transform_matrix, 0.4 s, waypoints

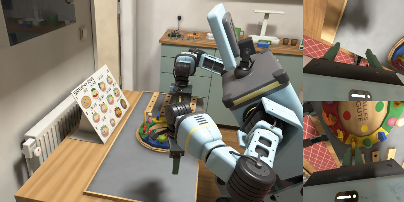R 424 -107 141, 0 0 -100, 100 1 0, 10. L 391 353 150, 0 1 -100, 26 -96 -1, 80. Base. Camera 331 1111 781, 18 -88 -45, -98 -21 3
right matrix: -0.011 1.000 0.002 0.424 1.000 0.011 0.001 -0.107 0.001 0.002 -1.000 0.141; gripper: 0.010
left matrix: 0.964 0.265 -0.004 0.391 0.265 -0.964 0.006 0.353 -0.002 -0.007 -1.000 0.150; gripper: 0.080
base: 0.000 0.000 0.000

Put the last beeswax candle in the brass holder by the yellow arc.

right matrix: -0.011 1.000 0.002 0.424 1.000 0.011 0.002 -0.108 0.002 0.002 -1.000 0.122; gripper: 0.000
